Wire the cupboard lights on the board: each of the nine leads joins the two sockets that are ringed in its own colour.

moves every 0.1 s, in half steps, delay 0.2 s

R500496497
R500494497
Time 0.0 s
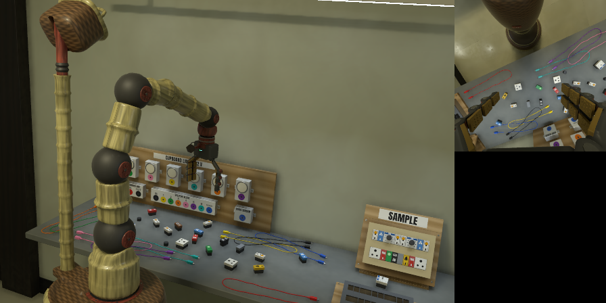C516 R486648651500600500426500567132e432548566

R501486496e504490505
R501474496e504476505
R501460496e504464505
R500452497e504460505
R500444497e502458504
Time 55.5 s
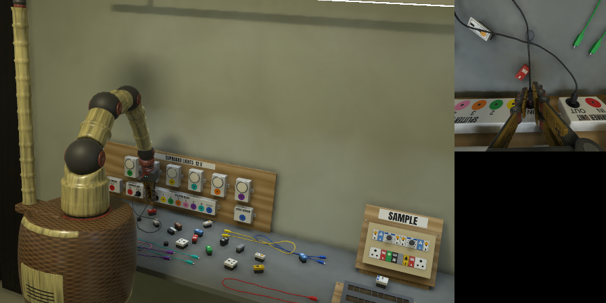C516 R413719781509597523406500533010e399575693

R503494502
hold
R503496500
R502496501
R502496501
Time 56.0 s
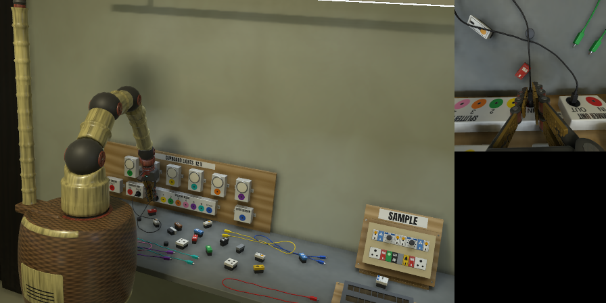C516 R414719782509597523406500533010e399575693

R500496497
hold
hold
hold
hold
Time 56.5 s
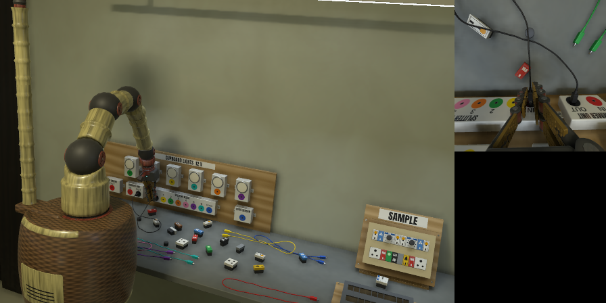C516 R414719782509597523406500534010e399575693

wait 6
R503496502
R505496506
R506496512
R507496515
R507494517
R509494521
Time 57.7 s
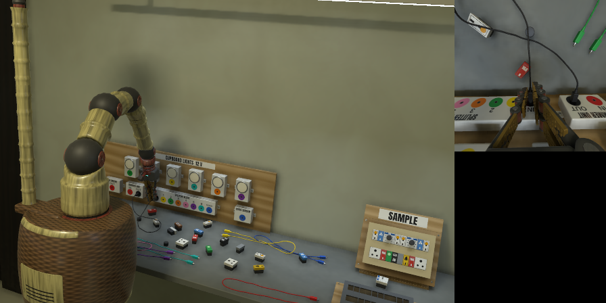C516 R414719783509597522406501533010e399576694

R510492524
R511492525
hold
R509492519
R506494512
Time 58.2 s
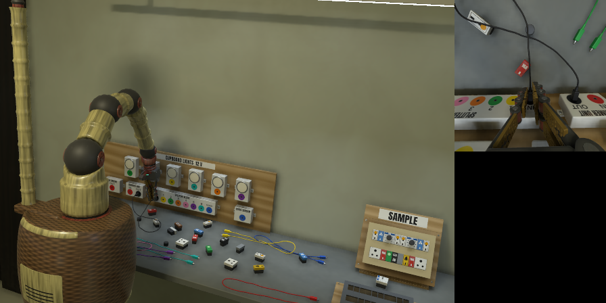C516 R415719784508598521406501533010e400578695

R503494502
R500496497
R499496494
R500496493
R500496493
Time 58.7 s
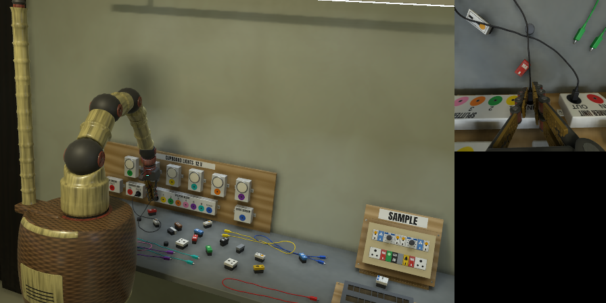C516 R415719784508597523406500533010e400577695

hold
hold
R500496493500500500522
hold
hold
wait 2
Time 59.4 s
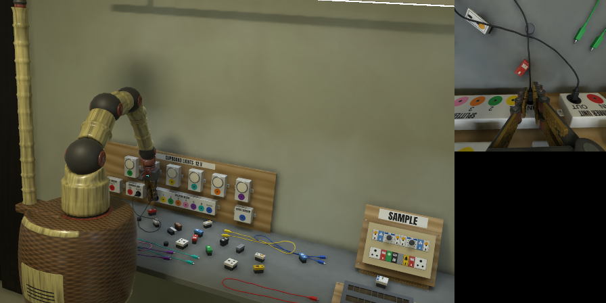C516 R415719784509597524406500533010e400576694

hold
hold
hold
hold
hold
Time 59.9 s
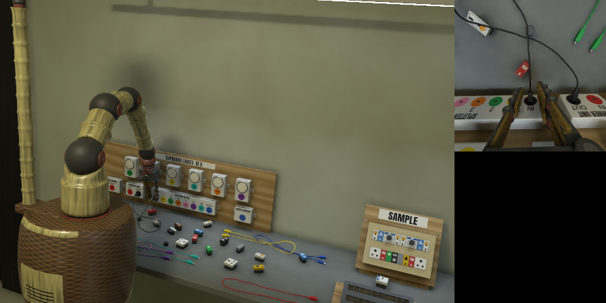C516 R414719783509597523406500533033e399576694

hold
R499480494
R499466492500502500500
R497454490
R497452488499502502500
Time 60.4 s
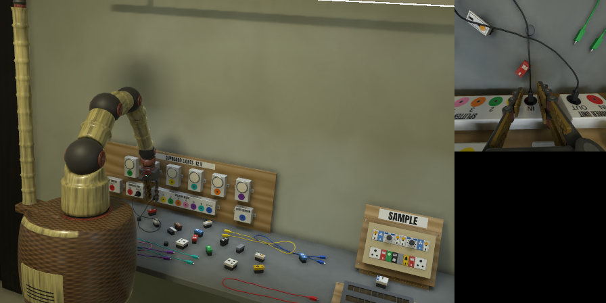C516 R414718783509597523406500533032e399575694

R497446488499502502500
R496444485500502500527
R496442482500502500500
R496442478
R500448473499496502500
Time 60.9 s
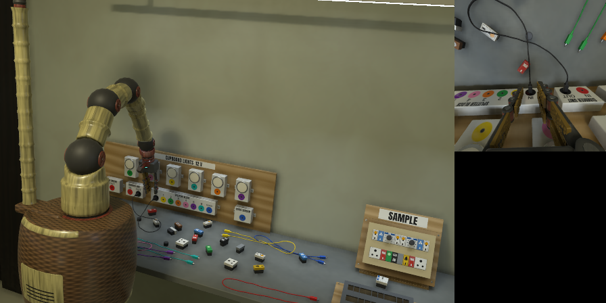C516 R413706781509597523406500535032e398565689

R503458468500488500500
R510470463502476501500
R515480459502466501500
R520490452502462501500
R521492451502460501500
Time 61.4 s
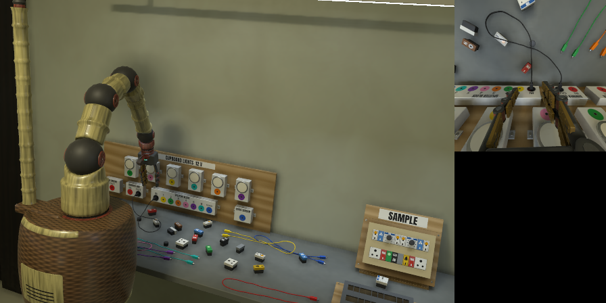C516 R413695774506597525404500527060e399553682

R523494448503456500500
R521494446503454500500
R523496445503454500500
R523494445502454501500
R524496443502454501500
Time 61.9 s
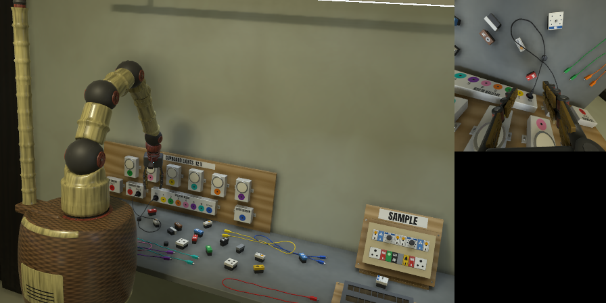C516 R418693761496596527401499490059e406547674

R524494443503452502500
R524496443504452501500
R526498447503452500500
R526502457502450501500
R528504468500450503500
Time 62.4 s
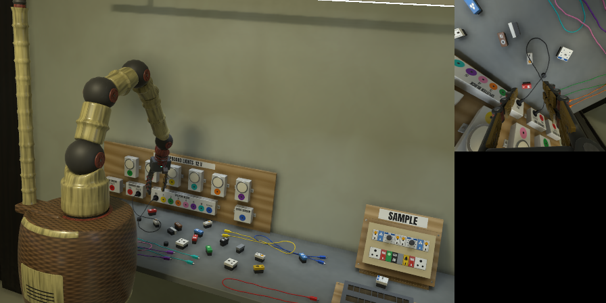C516 R424693747484595526414499450059e413546666

R529510477500450503500
R531512485500450503500
R531512485499452504500
R531510485499452504500
R529510484500452503500
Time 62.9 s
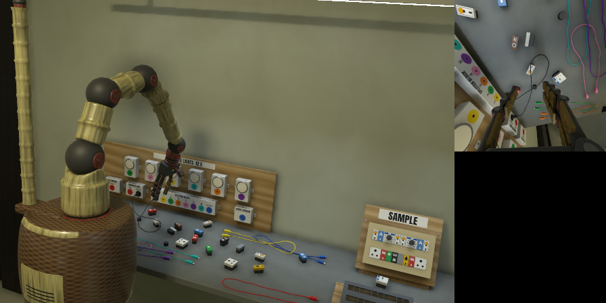C516 R432695740472594517445499417059e421551665

R526512484500452503500
R526512484500454503500
R528512485500454503500
R529512487502456504500
R528510488502456504500
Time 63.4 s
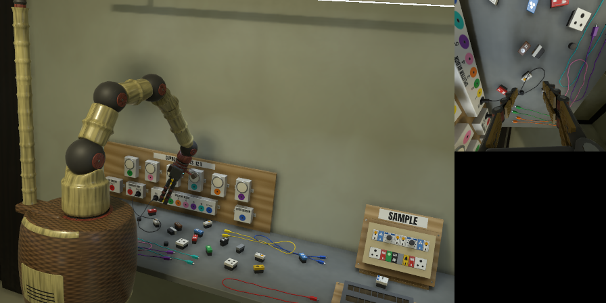C516 R439699736464593503486498401059e429559669

R527510487500456503500
R525510486500458503500
R524508488500460503500
R522508486500460503500
R523508489502462501500
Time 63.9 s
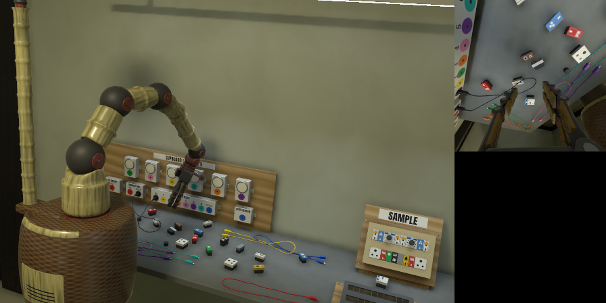C516 R447703734463592489526499403059e434568674

R523510489502464501500
R518516488499464502500
R514520491499468502500
R509528494500480500500
R506534495
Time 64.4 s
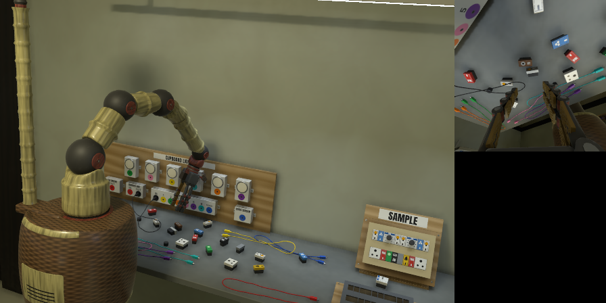C516 R453706731467591477557500418059e436575677

R502540494
R501542496
R500540497
R498534499
R498520499
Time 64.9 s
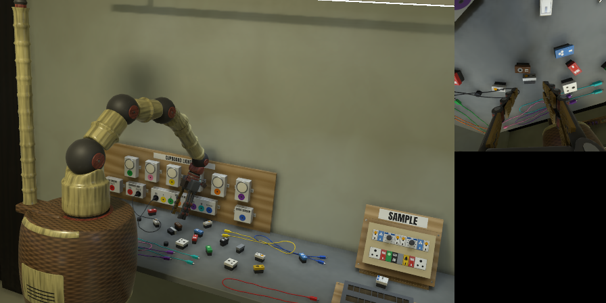C516 R455716730469591473565500424059e437583680

hold
hold
hold
hold
hold
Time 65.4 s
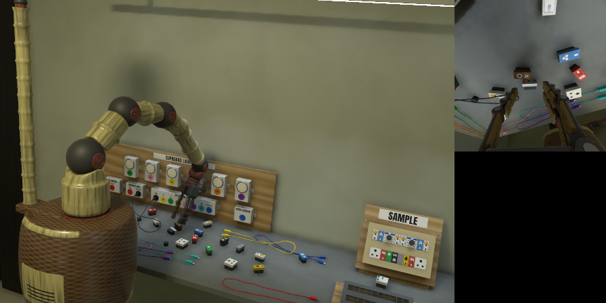C516 R455721731469591474564500424059e438587681

hold
hold
hold
R497496498
hold
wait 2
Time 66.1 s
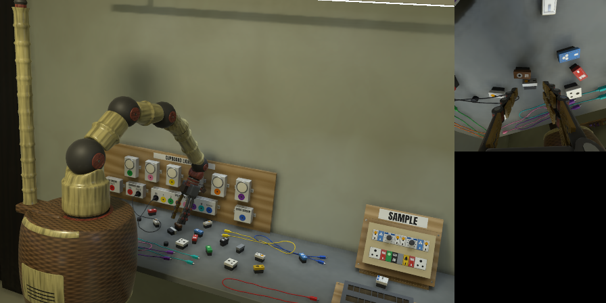C516 R455721730469591474564500423059e437587681

R496506495
R493516493
R490524490
R489526492
R487528491
R487528491502498501500
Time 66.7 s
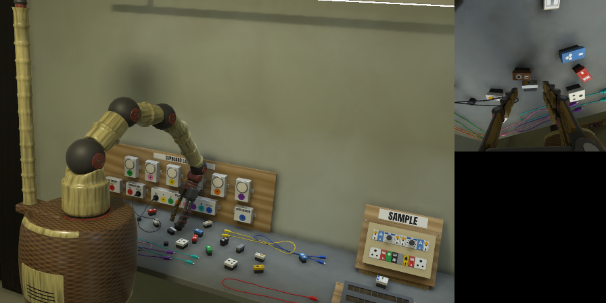C516 R453726729469591474564500423059e437589681

R490524490
R491520491
hold
hold
R500496497
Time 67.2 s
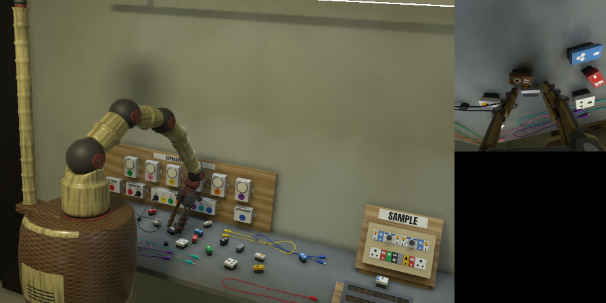C516 R451733728468591474565501424059e437593682

hold
hold
R500496500
R500496500500500500480
hold
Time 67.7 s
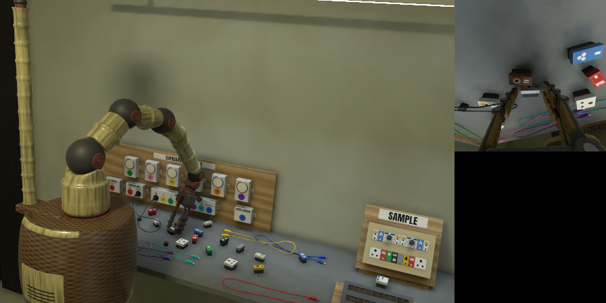C516 R451733727469591474565501424060e437593682

hold
hold
hold
hold
hold
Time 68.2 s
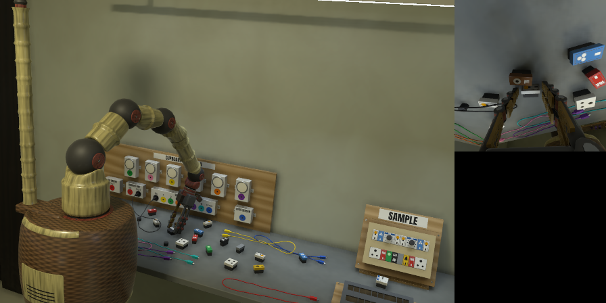C516 R451733728469591474565501424051e437593682

hold
hold
R500496497501500498496
hold
hold
hold
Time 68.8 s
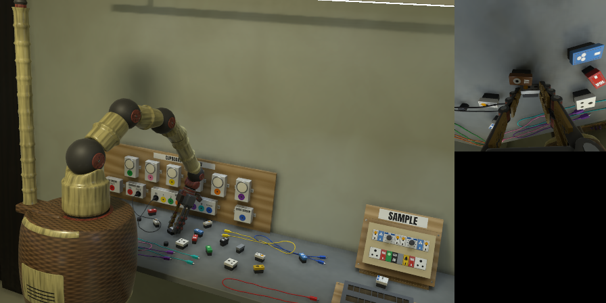C516 R451733728469592474565500424043e437593682

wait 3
R497488498
R498478496
R500468497
R500466497499502502500
R500464497
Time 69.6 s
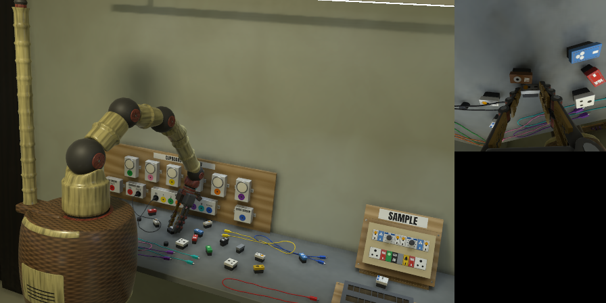C516 R451731728469592474565500424043e436591682

R498466496500500500500
R496470495506500492500
R493476493512500484500
R490482490519498477500
R490488490525498472500
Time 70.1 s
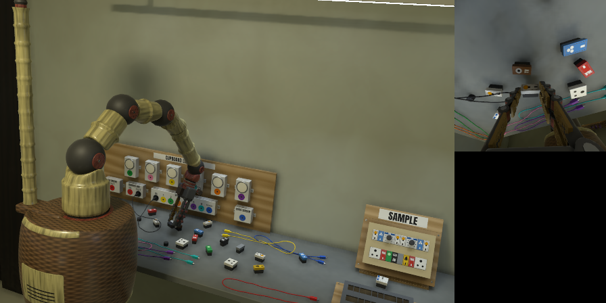C516 R451723727470592476564500423043e435583680

R491494489529500467500
R491496489527500465500
R491496489529498464500
R490494490530498465500
R488494489527498470500
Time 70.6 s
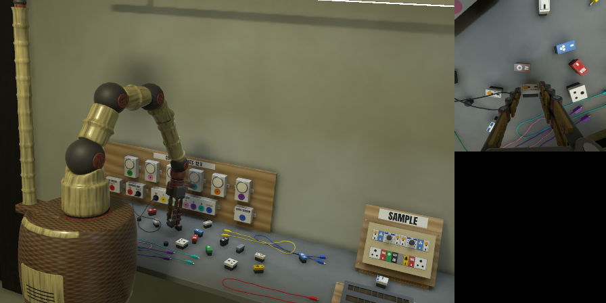C516 R448722725496600497565500424043e425567672

R489494492523500475500
R490496493521500478500
R493496493517500480500
R496496492513500485500
R497496493512500487500e475528460
